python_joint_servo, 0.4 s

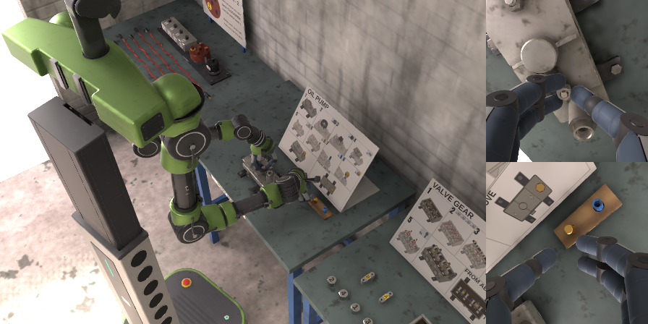R joints 21 -13 101 52 -50 92, 507 -303 958, 45 -9 -89, -72 -63 -30, 19, tips 0 -19 146, 12 17 147, -12 17 147. L joints -33 12 76 11 -49 162, 515 -78 927, 0 0 -100, 69 -72 0, 5, tips 0 12 146, 12 -10 147, -12 -11 147. Torso joints 817. Base. Camera -474 -1051 2517, 45 49 -75, 68 -73 -8
right.servo_j([0.372, -0.222, 1.762, 0.914, -0.875, 1.598])
right.gripper.move(0.019)
right.move_thumb(0.000, -0.019, 0.146)
right.move_index(0.012, 0.017, 0.147)
right.move_middle(-0.012, 0.017, 0.147)
left.servo_j([-0.572, 0.213, 1.323, 0.195, -0.861, 2.834])
left.gripper.move(0.005)
left.move_thumb(0.000, 0.012, 0.146)
left.move_index(0.012, -0.010, 0.147)
left.move_middle(-0.012, -0.011, 0.147)
torso.move(0.817)
base.move(0.000, 0.000, 0.000)

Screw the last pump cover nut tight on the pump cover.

right.servo_j([0.370, -0.221, 1.761, 0.912, -0.874, 1.601])
right.move_index(0.012, 0.018, 0.147)
left.servo_j([-0.477, 0.335, 1.150, 0.678, -1.274, 1.804])
left.gripper.move(0.000)
left.move_thumb(0.000, 0.002, 0.142)
left.move_index(0.012, -0.003, 0.144)
left.move_middle(-0.012, -0.005, 0.144)
